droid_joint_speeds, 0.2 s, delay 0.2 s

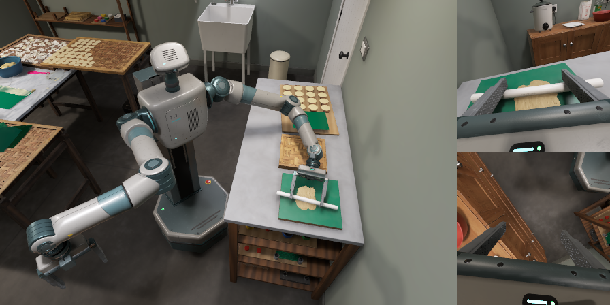R joints 104 4 87 89 76 92 86, 494 -637 1049, 0 0 -100, 0 100 0, 128. L joints 51 58 -62 90 136 -29 108, 722 255 911, 54 -79 -30, -83 -56 -1, 128. Torso joints 670. Base. Camera 1063 -441 1971, -55 41 -72, 61 79 -1

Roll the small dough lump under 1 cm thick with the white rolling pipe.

[0.00, 0.00, 0.00, 0.00, 0.00, 0.00, 0.00, 0.00, 0.00, 0.00, 0.00, 0.00, 0.00, 0.00, 0.00, 0.00, 0.000, 0.000, 0.000, 0.00]
